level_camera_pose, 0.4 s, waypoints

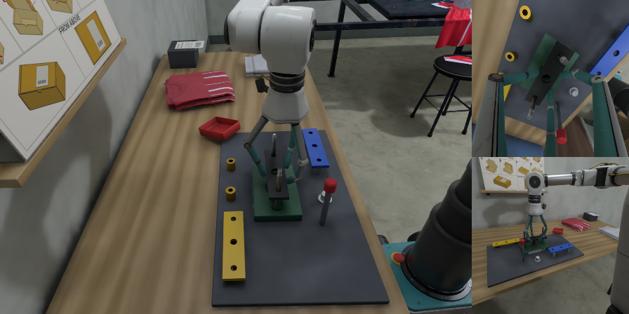R 78 460 497, 0 100 0, 100 0 -1, 46, tips 0 -34 199, 23 14 198, -23 14 198. Camera 542, -2 64 77, 100 4 0
R519615374500600500600500499046t500500500i500500500m500500500

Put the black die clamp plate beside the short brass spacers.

R519587375500600500600500500031t500512498i499493499m501491498
